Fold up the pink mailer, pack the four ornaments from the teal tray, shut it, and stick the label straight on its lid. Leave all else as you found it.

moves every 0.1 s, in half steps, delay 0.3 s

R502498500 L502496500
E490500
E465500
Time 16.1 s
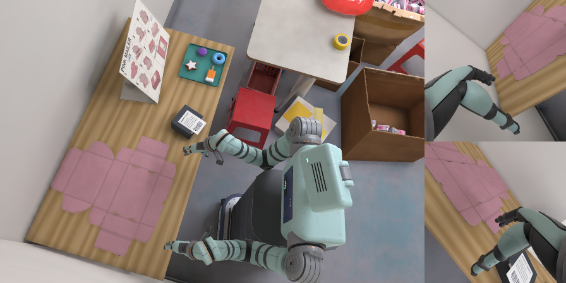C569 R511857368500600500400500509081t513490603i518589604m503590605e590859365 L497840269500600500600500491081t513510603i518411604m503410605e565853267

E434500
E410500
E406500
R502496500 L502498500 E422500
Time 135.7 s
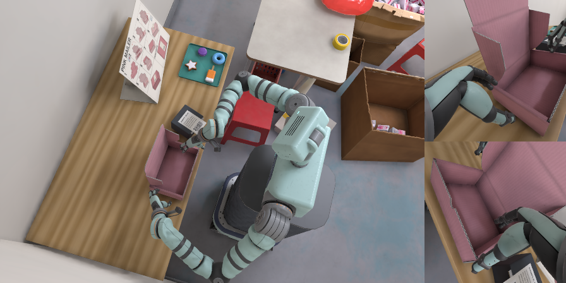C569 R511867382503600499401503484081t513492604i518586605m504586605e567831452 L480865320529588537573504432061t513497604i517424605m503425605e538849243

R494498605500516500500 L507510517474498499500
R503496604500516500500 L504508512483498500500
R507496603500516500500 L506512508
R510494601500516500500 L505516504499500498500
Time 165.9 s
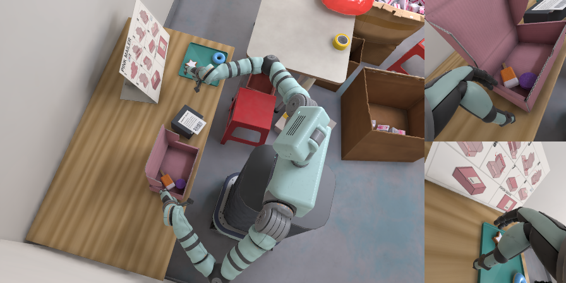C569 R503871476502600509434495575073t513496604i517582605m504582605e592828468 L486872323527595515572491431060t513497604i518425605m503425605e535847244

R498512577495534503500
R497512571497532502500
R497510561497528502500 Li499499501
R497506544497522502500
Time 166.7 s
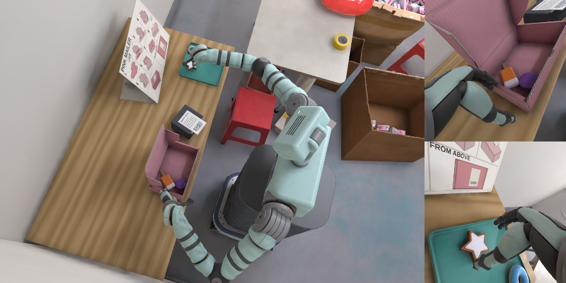C569 R502877505501600499474501597073t513496604i517582605m504582605e581828464 L486872323527595515572491431060t513497604i518425606m503425605e535847244

Li499499499
hold
hold
hold
R499496496
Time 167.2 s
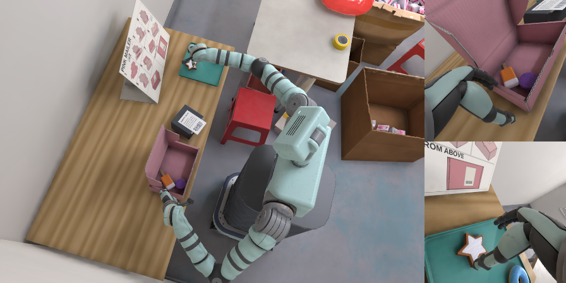C569 R502877506500600500475500597073t513496604i517582605m504582605e581828464 L486872323527595515572491431060t513497604i518424606m503425605e535847244

hold
hold
hold
R500514497
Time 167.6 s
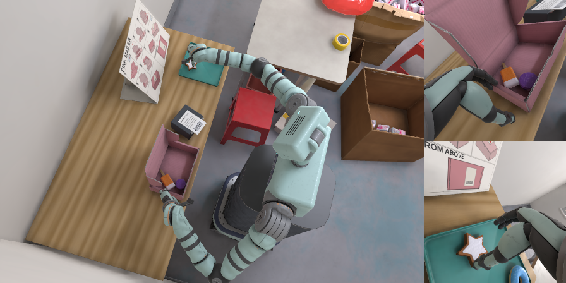C569 R502877506500600500475500597073t513496604i517582605m504582605e581828464 L486872323527595515572490431060t513497604i518424605m503425605e535847244

R499532498500502500500
R500540500
R500540500500502500500
R500536497 Li499499501
R500530497
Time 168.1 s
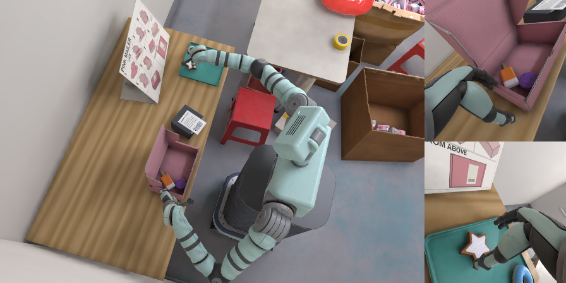C569 R502882506500600500476500597073t513496604i517582605m504582605e579830462 L486872323527595515572490431060t513497604i518424605m503425605e535847244

R502516499
Li499499500
hold
hold
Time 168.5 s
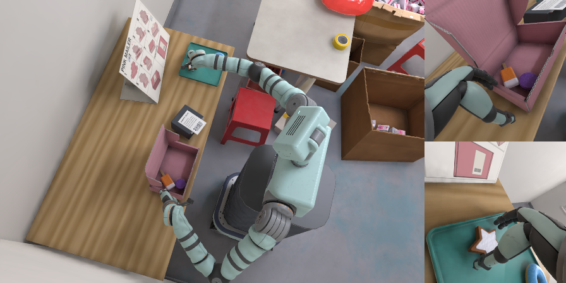C569 R502889505500600500476500597073t513496604i517582605m504582605e578832460 L486872323527595515572491431060t513497604i518424606m503425605e535847244

Rt500506500i500495500m500495500
Rt500512500i500489500m500489500
Rt500512500i500488500m500488500
Rt500511500i500489500m500488500
Rt500511500i500488500m500488500
Rt500502500i500499500m500500499
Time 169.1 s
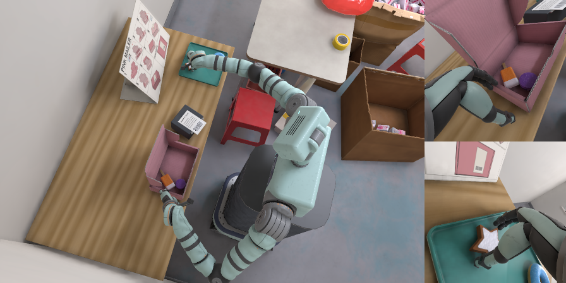C569 R502890506500600500476500597059t513504605i517575605m504575605e578832460 L486872323527595515572491431060t513497604i518424606m503425605e535847244

Rt500508499i500497499m500501499
Rt501515498i500495499m500500499
Ri499493499m500497499
Rt501515498i499489499m501492499
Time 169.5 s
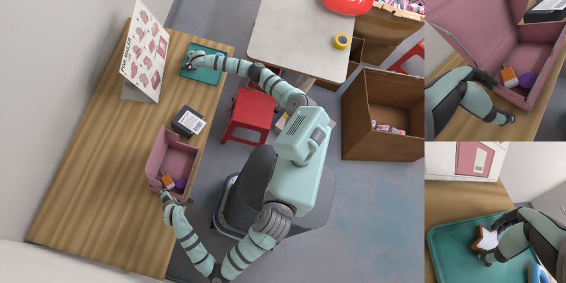C569 R502890506500600500476500597048t513508605i518568606m503568605e578832460 L486872323527595515572491431060t513497604i518424606m503425605e535847244

Rm501491499
Rt500514498i499489499m501491499
hold
hold
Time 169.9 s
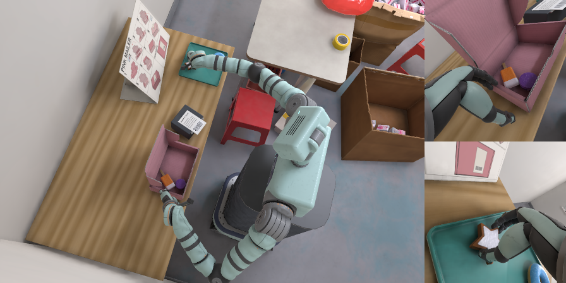C569 R502890506500600500476500597044t513512604i518567605m503569605e578832460 L486872323527595515572491431060t513497604i518424606m503425605e535847244

R500476500
R500450500 Li499499499
R500422500500498500500e509468520
R501406494500496500500e512462524
R503434456500484500500e528484522 Li499499500
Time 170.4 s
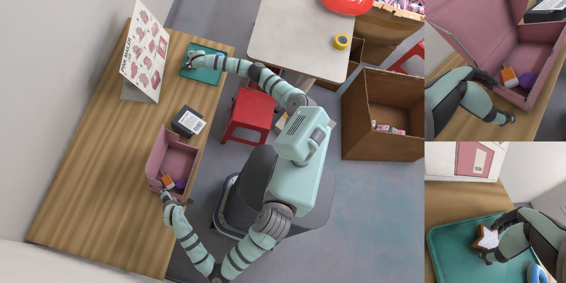C569 R502886506500600500477500597043t513512604i518566605m503568605e579831461 L486872323527595515572491431060t513497604i518425605m503425605e535847244

R506472415500470500500
R506488398499464498500 Li499499501
R505488393499464498500 Li499500501
R506488398499464498500
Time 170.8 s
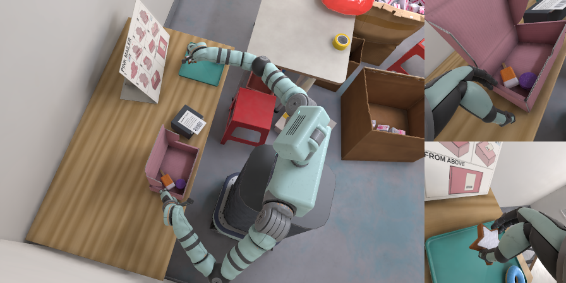C569 R502872500500600501468499595043t513512604i518566605m503568605e586827466 L486872323527595515572490431061t513497604i518424604m503425605e535847244

R505488401499462498500
R505486401497462500500
R506484398497464500500
R505486401499464498500
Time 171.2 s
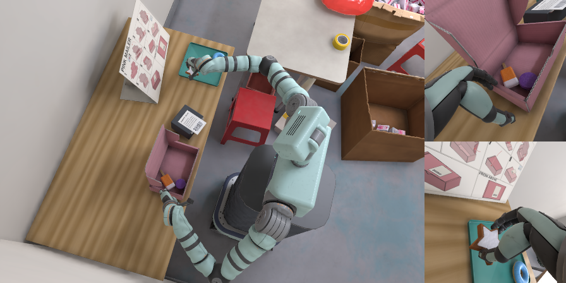C569 R503869477500600501443499582043t513512604i518566605m503568605e592829468 L486872323527595515572490431060t513497604i518424605m503425605e535847244

R504486402499462498500e494500499
R506490398497464500500e489502495
R505498393498464501500 Li499500501
R505502393500464500500
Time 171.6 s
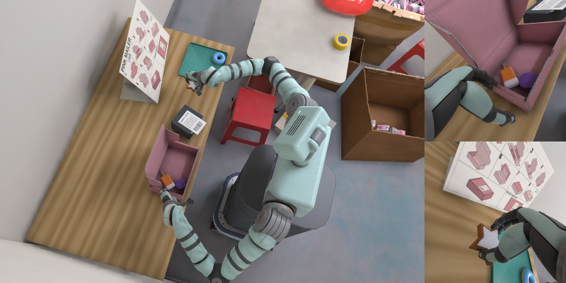C569 R505866456500600501423499564043t513512604i518566605m503568605e592829468 L486872323527595515572490431060t513497604i518424605m503425605e535847244

R505502393499464498500
R505500396497464500500
R506500398497464500500
R505500396499464498500
